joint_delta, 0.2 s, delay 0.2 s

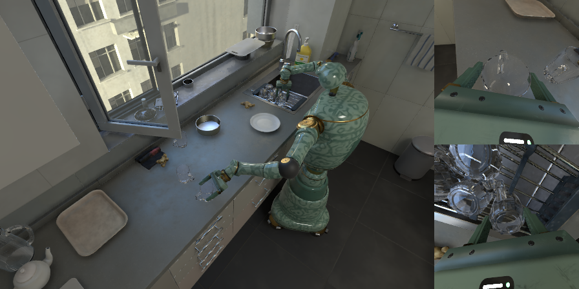R joints 101 54 -103 95 -117 97 64, 496 -316 50, -1 0 -100, -80 -60 1, 69. L joints 73 106 -96 100 33 -58 120, 333 767 71, 38 78 -50, 90 -44 0, 98. Torso joints 355. Base. Camera -216 1241 1137, 48 -52 -71, -75 -66 -3

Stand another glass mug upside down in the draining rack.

R472482501479498474502490 L498495495491493506505470 B500500500
